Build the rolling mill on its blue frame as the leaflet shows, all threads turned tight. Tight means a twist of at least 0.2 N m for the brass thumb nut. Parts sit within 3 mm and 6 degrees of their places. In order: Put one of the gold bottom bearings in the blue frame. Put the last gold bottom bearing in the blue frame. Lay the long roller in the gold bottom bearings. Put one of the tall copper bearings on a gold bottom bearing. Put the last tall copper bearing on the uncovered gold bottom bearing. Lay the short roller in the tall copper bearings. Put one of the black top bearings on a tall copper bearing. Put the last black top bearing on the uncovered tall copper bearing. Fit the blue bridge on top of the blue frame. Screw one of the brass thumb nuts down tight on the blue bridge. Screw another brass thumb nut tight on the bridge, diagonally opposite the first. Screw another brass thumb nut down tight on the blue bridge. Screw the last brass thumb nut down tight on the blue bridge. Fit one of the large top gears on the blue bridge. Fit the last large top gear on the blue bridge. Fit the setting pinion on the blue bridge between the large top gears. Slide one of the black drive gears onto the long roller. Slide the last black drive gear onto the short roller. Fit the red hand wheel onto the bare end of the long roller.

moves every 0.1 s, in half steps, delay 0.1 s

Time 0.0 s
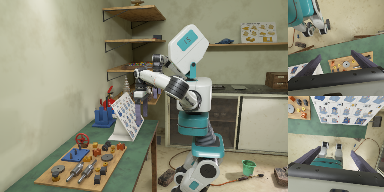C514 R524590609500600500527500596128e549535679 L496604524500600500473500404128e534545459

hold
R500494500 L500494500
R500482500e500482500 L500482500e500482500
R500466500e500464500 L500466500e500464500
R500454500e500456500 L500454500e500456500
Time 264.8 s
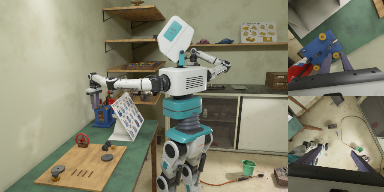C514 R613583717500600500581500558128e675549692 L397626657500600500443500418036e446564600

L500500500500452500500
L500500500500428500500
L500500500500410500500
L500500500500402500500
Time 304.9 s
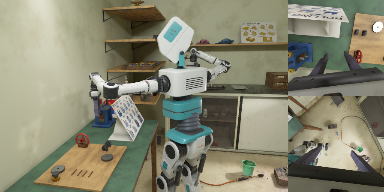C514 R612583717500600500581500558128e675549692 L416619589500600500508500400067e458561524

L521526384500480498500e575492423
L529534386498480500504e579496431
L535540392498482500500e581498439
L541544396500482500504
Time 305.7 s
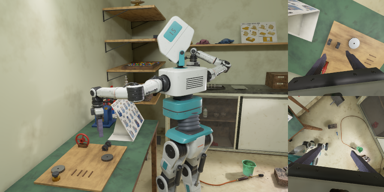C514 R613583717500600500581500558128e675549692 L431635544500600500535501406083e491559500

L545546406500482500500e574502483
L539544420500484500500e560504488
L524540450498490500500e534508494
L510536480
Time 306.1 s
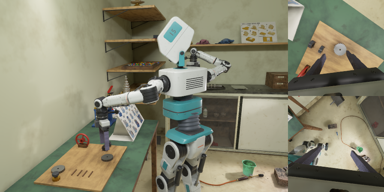C514 R613583717500600500581500558128e675549692 L441646522500600501548501412087e509560496

L502528494
L498516500
hold
hold
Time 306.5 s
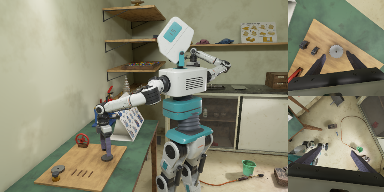C514 R612583717500600500581500558128e675549692 L442651521500600500548500412087e508561496

hold
hold
L500500500
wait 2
L504520498
L508540498e496498500
L506544498e486488502
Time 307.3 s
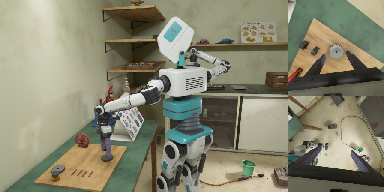C514 R613583717500600500581500558128e675549692 L442655521500600500548500412087e508561496

L502538498
L500522500
L500506500
hold
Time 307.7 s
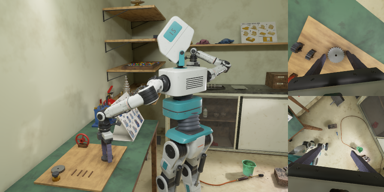C514 R612583717500600500581500558128e675549692 L443661521500600500548500412087e505560496

L502500500500498500460
L500500500500498500460
L500500500500500500460
hold
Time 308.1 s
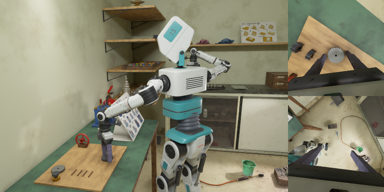C514 R612583717500600500581500558128e675549692 L443661520500600500549500413087e505560496

hold
L500500500500500500460
L500500500500500500490
L500500500500500500490
L500500500500500500490
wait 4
L500478500
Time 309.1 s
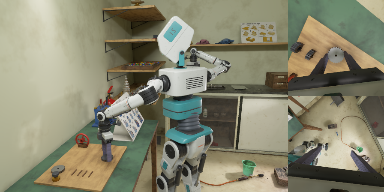C514 R612583717500600500581500558128e675549692 L443661521500600500549500413065e505560496

L498456506
L484446530
L466446560e464496508
L453446584500498500500e442502514
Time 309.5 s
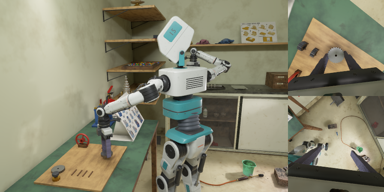C514 R613583717500600500581500558128e675549692 L440652525500600500549500413065e502557497

L449446594e426502521
L447446600500498500500e418504527
L447448602500498500500e414508535
L449450604502498500500e416506541
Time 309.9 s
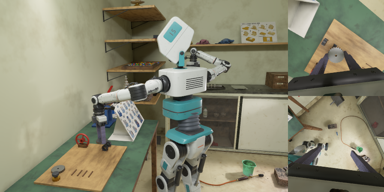C514 R612583717500600500581500558128e675549692 L429640546501600500550499413065e485558503

L453452606502498500500e416510549
L455452608500496502500e416514557
L457456610
L459458612
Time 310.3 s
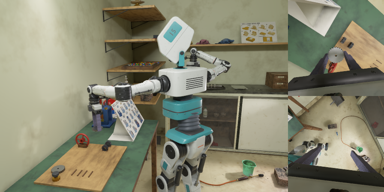C514 R612583717500600500581500558128e675549692 L419630569501600499552499415065e466561516

L463460612502498500500
L467462614
L473464616500498502500
L479466618500498502500
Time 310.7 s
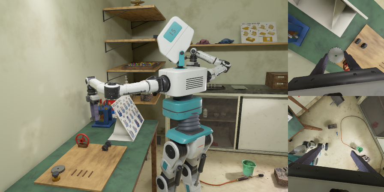C514 R612583717500600500581500558128e675549692 L411622595502600500553499415065e450563536

L483468620500498502500
L489472622500498502500
Re500500500 L495476622502498502500e475490608
L501476622502498502500
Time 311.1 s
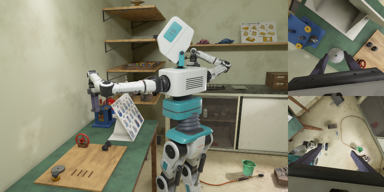C514 R612583717500600500581500558128e675549692 L408615621501600499555499416065e442562560

L505476622
L505480618500498502500
L505484606
L503500572502498504500
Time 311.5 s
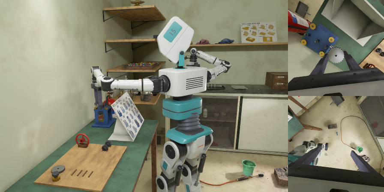C514 R612583717500600500581500558128e675549692 L409611648501600499556499417065e442559586

L502514536
L498518512
L498512502
L500506500
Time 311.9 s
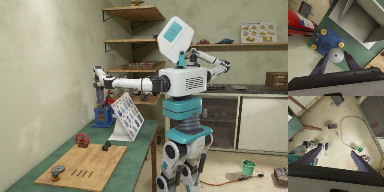C514 R612583717500600500581500558128e675549692 L409614655500600500557500418065e443561590

hold
hold
hold
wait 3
L498504500500500498500
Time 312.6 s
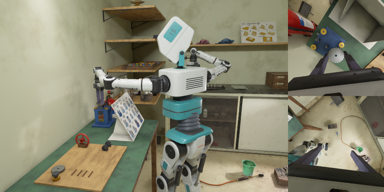C514 R612583717500600500581500558128e675549692 L409614655499600500557500418065e443561590

L498510500
L500514502500500498500
L500512500
L500512500
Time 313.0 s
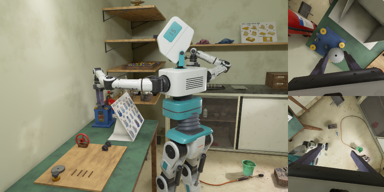C514 R612583717500600500581500558128e675549692 L408617655501600500557499418065e443562590

L500512500
L500512500
L500510500
hold
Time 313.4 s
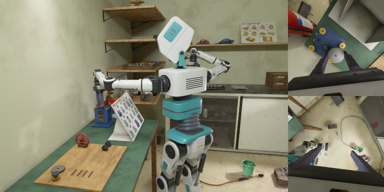C514 R612583717500600500581500558128e675549692 L408620656501600500557500418065e443563590

L500502500
hold
hold
L500498500
hold
hold
hold
L500500500500500500514
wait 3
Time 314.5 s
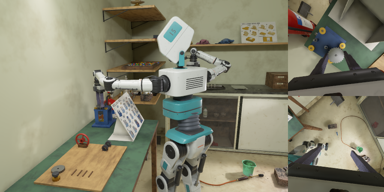C514 R612583717500600500581500558128e675549692 L408620656501600500557500418073e443563590

hold
hold
L500492500
L500472500
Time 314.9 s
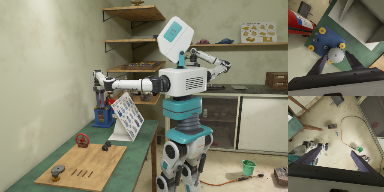C514 R612583717500600500581500558128e675549692 L408620655501600500557499418079e443563590

L500460490502496500500
L496468464502484500500
L491486432502468498500
L487504404502452496500
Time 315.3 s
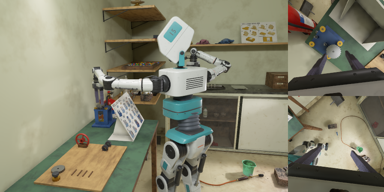C514 R613583717500600500581500558128e675549692 L408613650501600501564500423079e442561586

L485518386502442496500
L483522380504440496500
L483522380504440496503
L483522380504440498500
